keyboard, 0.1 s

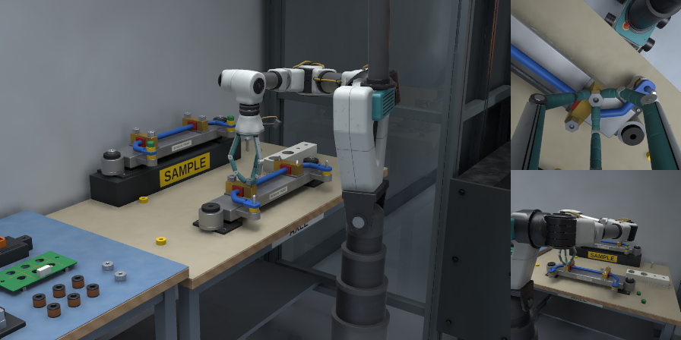R -15 708 2018, 1 100 0, -45 0 -89, 21, tips 0 -17 200, 15 7 200, -14 8 199. Base. Camera 1648, 0 32 95, 100 0 0

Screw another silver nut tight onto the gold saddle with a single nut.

> z5 thumb 0 -3 0 index 2 1 0 middle -2 1 0
